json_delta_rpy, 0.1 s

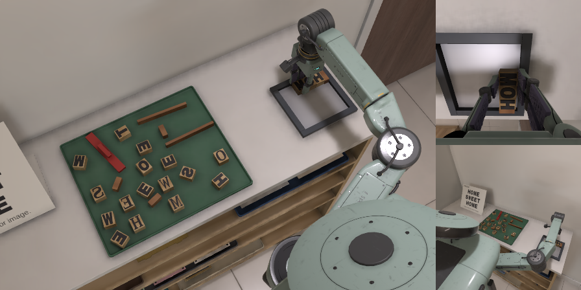R 644 -412 37, 0 0 -100, 99 -16 0, 35. Base. Camera 147 267 1226, 36 -27 -89, -61 -79 -1

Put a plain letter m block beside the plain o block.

{"arm": {"grip": 0.38}}
